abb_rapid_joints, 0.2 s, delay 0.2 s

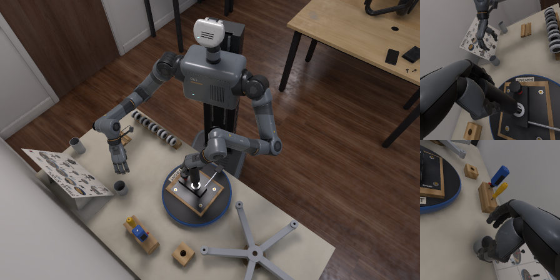R joints 2 35 15 102 -123 79 147, 514 -315 203, 0 0 -100, 86 50 0, 58, tips 16 9 123, 27 84 125, 6 85 125, -16 84 121. L joints 29 33 -23 129 63 -92 -10, 470 50 314, 2 0 -100, -30 95 0, 38, tips 17 -20 123, 26 -73 125, 6 -76 125, -14 -67 121. Torso joints 612. Base. Camera 1021 329 1516, -50 -18 -84, -33 94 -1
T_ROB_R: MoveAbsJ [1.8,35.5,14.6,101.8,-123.4,78.7,147.0], vmax, fine, tool0;
T_ROB_R: g_MoveTo 58.2;
T_ROB_R: Set_thumb [16.4,9.3,123.1];
T_ROB_R: Set_index [26.9,83.6,124.5];
T_ROB_R: Set_middle [5.6,84.5,124.8];
T_ROB_R: Set_ring [-15.9,84.2,120.8];
T_ROB_L: MoveAbsJ [28.5,33.1,-23.1,128.8,63.0,-92.0,-10.0], vmax, fine, tool0;
T_ROB_L: g_MoveTo 38.1;
T_ROB_L: Set_thumb [17.1,-20.0,123.4];
T_ROB_L: Set_index [25.9,-73.1,124.9];
T_ROB_L: Set_middle [5.6,-76.0,125.0];
T_ROB_L: Set_ring [-14.3,-66.7,121.0];
Set_torso [611.8];
Set_base [0.0,0.0,0.0];

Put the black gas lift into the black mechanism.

T_ROB_R: MoveAbsJ [1.7,35.5,14.7,101.9,-123.4,78.7,147.0], vmax, fine, tool0;
T_ROB_R: g_MoveTo 58.0;
T_ROB_R: Set_thumb [16.3,9.7,123.1];
T_ROB_R: Set_index [26.9,84.4,124.5];
T_ROB_R: Set_middle [5.6,84.7,124.1];
T_ROB_R: Set_ring [-15.6,84.4,120.8];
T_ROB_L: MoveAbsJ [27.2,33.3,-23.8,128.8,62.1,-90.8,-10.8], vmax, fine, tool0;
T_ROB_L: g_MoveTo 23.0;
T_ROB_L: Set_thumb [24.0,-69.6,100.4];
T_ROB_L: Set_index [22.9,-42.1,113.0];
T_ROB_L: Set_middle [5.6,-55.4,117.3];
T_ROB_L: Set_ring [-14.6,-66.6,121.0];
